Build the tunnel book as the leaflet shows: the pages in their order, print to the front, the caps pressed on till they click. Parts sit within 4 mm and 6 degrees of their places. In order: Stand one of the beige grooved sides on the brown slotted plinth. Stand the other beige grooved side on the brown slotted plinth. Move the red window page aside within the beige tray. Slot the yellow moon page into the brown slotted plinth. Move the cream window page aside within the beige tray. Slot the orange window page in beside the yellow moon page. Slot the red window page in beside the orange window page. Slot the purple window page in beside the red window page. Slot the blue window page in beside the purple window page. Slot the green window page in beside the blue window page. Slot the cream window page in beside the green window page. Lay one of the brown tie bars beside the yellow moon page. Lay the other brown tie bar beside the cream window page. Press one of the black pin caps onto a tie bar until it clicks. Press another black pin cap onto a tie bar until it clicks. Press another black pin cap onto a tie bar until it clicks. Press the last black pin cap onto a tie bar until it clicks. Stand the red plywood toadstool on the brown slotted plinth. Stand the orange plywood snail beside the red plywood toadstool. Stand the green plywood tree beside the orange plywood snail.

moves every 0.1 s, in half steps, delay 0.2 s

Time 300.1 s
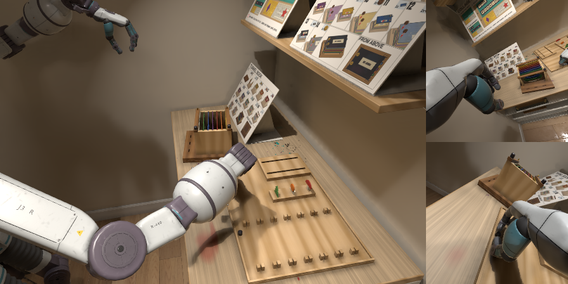C533 R508678460499600506484494599005t524540633i527577635m508554593e444624346 L406565552511599505407512467029t521467653i530417655m506417655e271557566

Rt500502500i500495500
Rt500499500i500499500
Rt500503498i500497498m500500499
Rt500507496i501494496m500500496
R500500500t501510495i502491495
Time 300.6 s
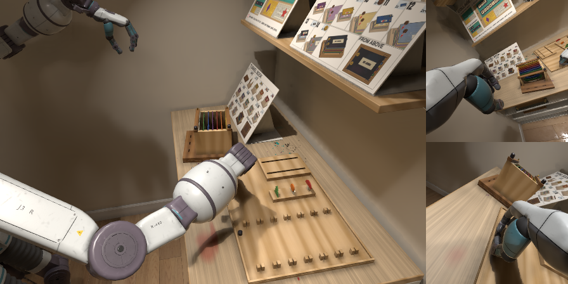C533 R508678460499600506484494599003t524540633i527573635m508554592e444624346 L406565552511599505407512467029t521467653i530417655m506417655e271557566

R500496500t501507497i501493497m500500496
R500482500t501505499i501495499m500500496
R500464500t501503499i500497499m500500496
R497444512m500500496
R492430527500504500500m500500496
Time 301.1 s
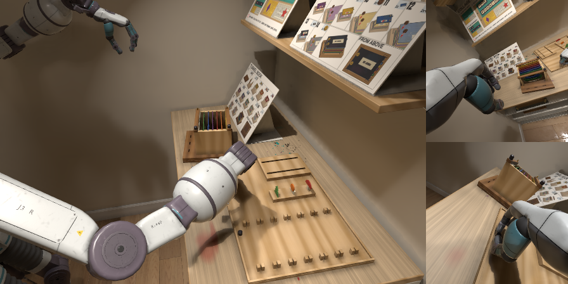C533 R508675459499600506484494599001t524542632i527572635m509554586e444623345 L406565552511599505407512467029t521467653i530417655m506417655e271557566

R485416550500508500500m500500496
R479410565500510500500
R476408577500510500500t501505499i501495498m500501497
R475414580500512500500t501506498e521472545
R469424589502514501500m500501498e517474554
